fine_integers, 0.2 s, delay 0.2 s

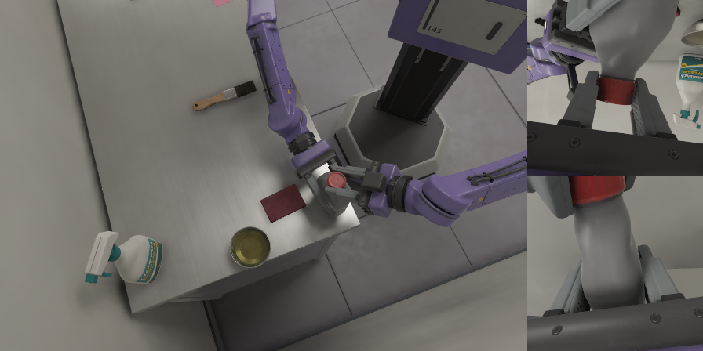R 618 -134 82, 56 81 -18, 82 -57 -1, 51. L 615 -140 168, 2 -87 -50, 100 3 -1, 38. Camera 860 -130 927, -25 -20 -95, -41 91 -8
61757,-13399,8244,-18063,-9412,-15007,5070,61479,-14016,16751,15474,16096,-9077,3786

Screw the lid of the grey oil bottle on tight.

61747,-13470,8109,-17998,-9488,-15053,4104,61495,-14047,16733,16502,15308,-9553,0
